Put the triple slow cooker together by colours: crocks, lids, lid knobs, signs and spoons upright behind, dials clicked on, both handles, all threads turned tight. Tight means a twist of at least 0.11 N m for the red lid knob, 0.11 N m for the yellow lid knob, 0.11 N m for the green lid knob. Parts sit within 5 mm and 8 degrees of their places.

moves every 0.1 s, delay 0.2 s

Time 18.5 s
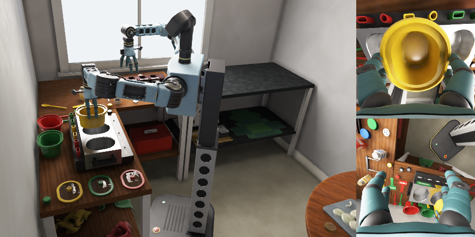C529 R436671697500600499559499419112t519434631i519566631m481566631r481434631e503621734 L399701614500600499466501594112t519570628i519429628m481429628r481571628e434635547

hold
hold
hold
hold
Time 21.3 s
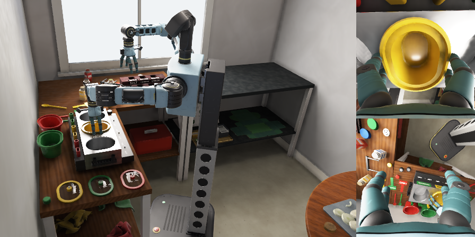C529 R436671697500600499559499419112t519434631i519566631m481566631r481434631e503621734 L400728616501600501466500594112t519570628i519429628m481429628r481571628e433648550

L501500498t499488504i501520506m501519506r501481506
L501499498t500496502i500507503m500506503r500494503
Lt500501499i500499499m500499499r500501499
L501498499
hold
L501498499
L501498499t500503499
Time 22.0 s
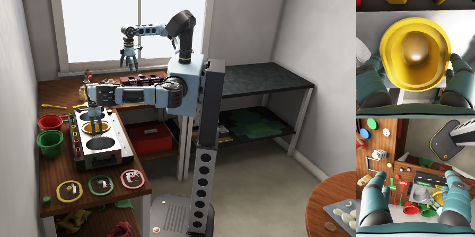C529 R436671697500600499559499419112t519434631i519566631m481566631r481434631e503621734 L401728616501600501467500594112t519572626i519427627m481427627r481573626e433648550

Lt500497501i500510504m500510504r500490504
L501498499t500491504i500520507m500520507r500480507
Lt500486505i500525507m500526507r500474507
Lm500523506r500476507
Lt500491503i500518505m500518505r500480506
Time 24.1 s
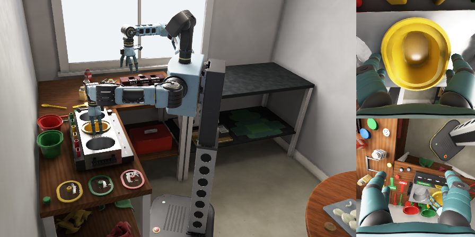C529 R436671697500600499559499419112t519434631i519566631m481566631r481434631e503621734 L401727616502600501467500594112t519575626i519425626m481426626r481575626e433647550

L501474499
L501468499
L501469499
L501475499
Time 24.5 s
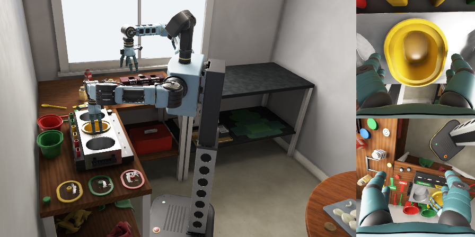C529 R436671697500600499559499419112t519434631i519566631m481566631r481434631e503621734 L401723616501600501466500594112t519575626i519425626m481425626r481575626e433645550

L501485498
hold
hold
L501499499
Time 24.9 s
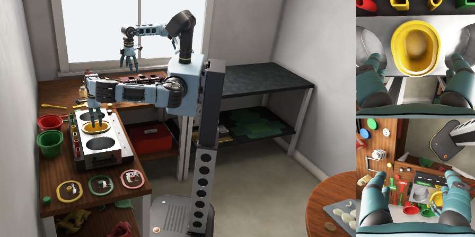C529 R436671697500600499559499419112t519434631i519566631m481566631r481434631e503621734 L401715616501600501466500594112t519575626i519425626m481425626r481575626e433641548

L501499499
hold
L500499495t500489505i500512505m500510505r500488505
L499498489500498500500
L497497478500496500500t500489505r500489505e502494484
L495495466500494500500t500491502i500509502m500508502r500491502
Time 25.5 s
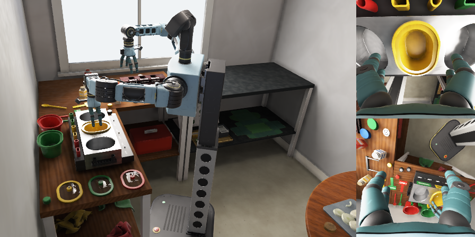C529 R436671697500600499559499419112t519434631i519566631m481566631r481434631e503621734 L401714615502600501467500594112t519574626i519426627m481426626r481574626e433641548

L492493454500491500500t500486501i500514501m500515501r500486501
L491491443500488500500t500488500i500513500m500514501r500487500
L490490436500484500500t500489500i500512500m500513500r500488500
L489490432499482500500t500489500i500511500m500512500r500489500
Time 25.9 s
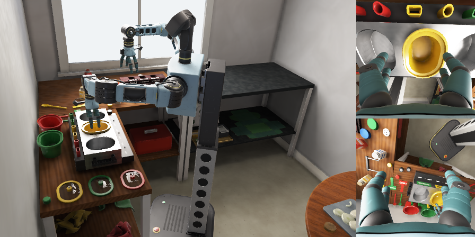C529 R436671697500600499559499419112t519434631i519566631m481566631r481434631e503621734 L399713604501600501460500592096t519556631i519443631m481442631r481557631e436639537

L489490430499480500500t500488500i500512500m500512500r500488500
L488490430499479500500t500489500i500512500m500512500r500488500
L488490430499478500500t500489500i500512500m500512500r500489500
L488490430499478500500t500488500i500512500m500512500r500488500
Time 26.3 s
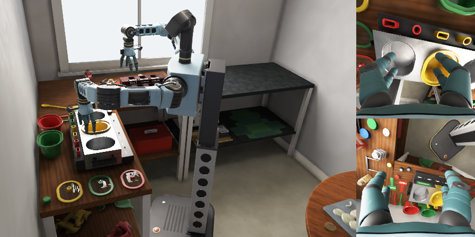C529 R436671697500600499559499419112t519434631i519566631m481566631r481434631e503621734 L396709583501600501442500582069t519542631i519456631m481456631r481544631e443638521

L489490430499478500500t500488500i500512500m500512500r500488500e524498467
L489490430499479500500t500495500i500511500m500512500r500488500
L489490432499480500500t500494500i500505500m500505500r500495500
L490490435499483500500i500504500m500505500r500495500
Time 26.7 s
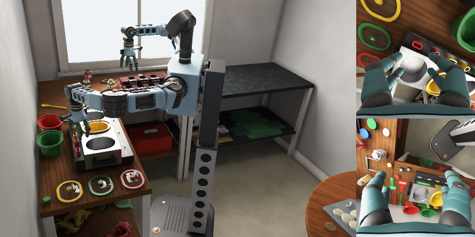C529 R436671697500600499559499419112t519434631i519566631m481566631r481434631e503621734 L393706560500600501424500565043t519529631i519470631m481469631r481531631e451638509

L491491441499486500500t500493498i500508498m500508498r500492498
L492492449499489500500t500499500i500502500m500502500r500498500
L493494459499492500500
L495495470499494500500
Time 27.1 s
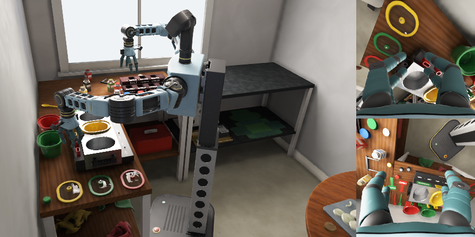C529 R436671697500600499559499419112t519434631i519566631m481566631r481434631e503621734 L391704541501600501414500551033t519524631i519475631m481475631r481525631e457638504

L498497480
hold
hold
hold
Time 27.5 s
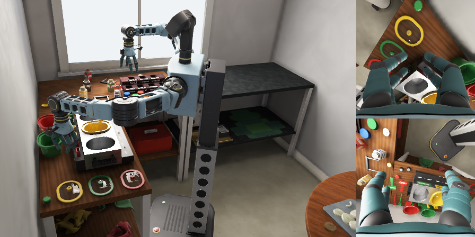C529 R436671697500600499559499419112t519434631i519566631m481566631r481434631e503621734 L389702530501600500410501544032t519524631i519476631m481476631r481524631e460639501

L501499500
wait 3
L501499501
L501499502
hold
hold
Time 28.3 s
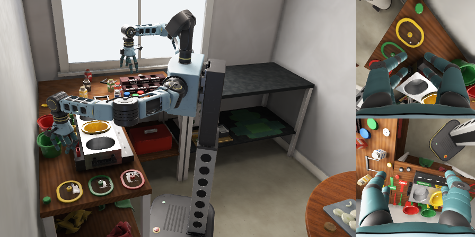C529 R436671697500600500559499419112t519434631i519566631m481566631r481434631e503621734 L389702529501600500410501544032t519525631i519476631m481475631r481524631e460639501

hold
hold
B501497495
B503490482
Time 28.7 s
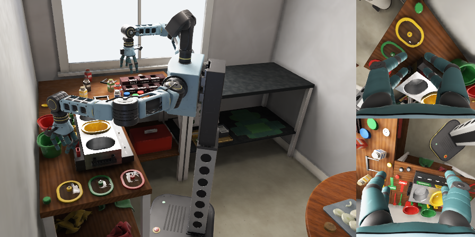C529 R436671697500600500559499419112t519434631i519566631m481566631r481434631e503621734 L389702529501600500410501544032t519525631i519476631m481475631r481524631e460639501

B507480463
B509472448
B510467439
B510466440
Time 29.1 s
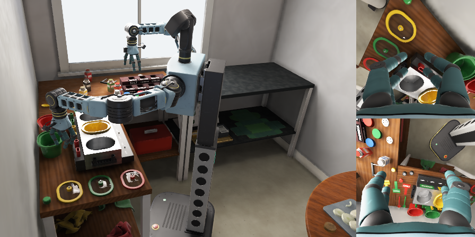C529 R443671711500600500551500414112t519434631i519566631m481566631r481434631e514621743 L380702549501600500415500552032t519525631i519476631m481475631r481524631e448639516

B510471447
B507479462
B503490481
hold
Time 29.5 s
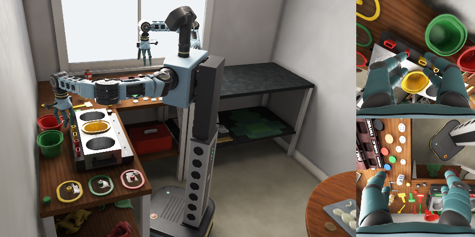C529 R459672739500600499537499407112t519434631i519566631m481566631r481434631e533621757 L372701588501600499424501565032t519525631i519476631m481475631r481524631e433639542

hold
hold
hold
hold
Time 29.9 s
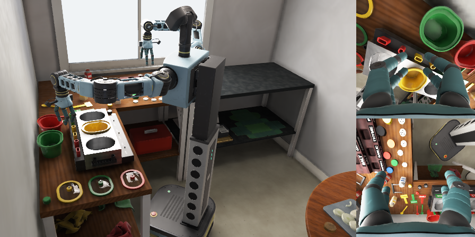C529 R459671737500600500536500407112t519434631i519566631m481566631r481434631e534620757 L371702587501600500424500565032t519525631i519476631m481475631r481524631e433639543

hold
hold
hold
hold
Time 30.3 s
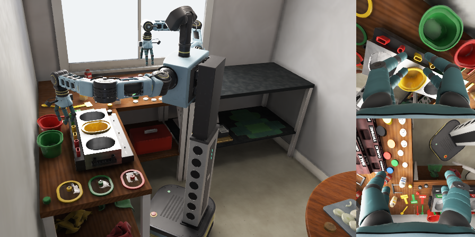C529 R459671739500600499536499407112t519434631i519566631m481566631r481434631e534621757 L371702589501600500424501565032t519525631i519476631m481475631r481524631e433639543

hold
hold
L498503498
L494509495
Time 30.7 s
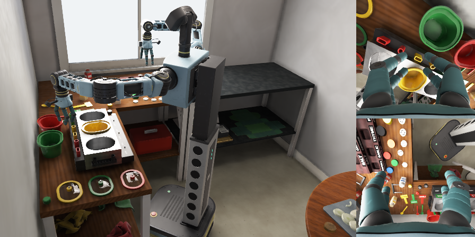C529 R459671738500600499536499407112t519434631i519566631m481566631r481434631e534621757 L371702588501600500424501565032t519525631i519476631m481475631r481524631e433639543

L487517492
L482524489
L477530486
L475533485500500501500
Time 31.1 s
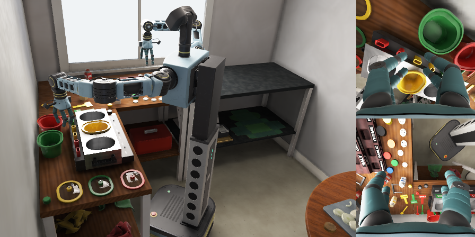C529 R459671738500600499536499407112t519434631i519566631m481566631r481434631e534621757 L369705586501600500424501565032t519525631i519476631m481475631r481524631e432640544

L475532485
L478528487
L483522490
L489515493
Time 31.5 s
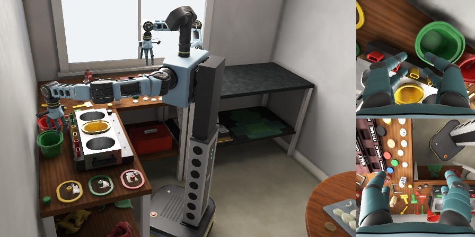C529 R459671738500600499536499407112t519434631i519566631m481566631r481434631e534621757 L360717581501600500424501565032t519525631i519476631m481475631r481524631e428644550

L494509495
hold
hold
L501499500500500501500
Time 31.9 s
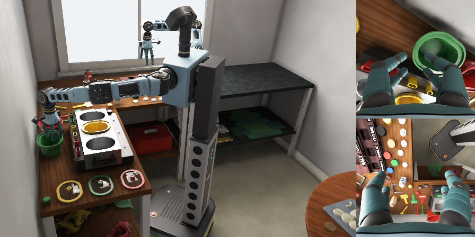C529 R459671738500600499536499407112t519434631i519566631m481566631r481434631e534621757 L357721579501600500424501565032t519525631i519476631m481475631r481524631e426646553

hold
hold
hold
L502505500500501500500
L502511500500502500500
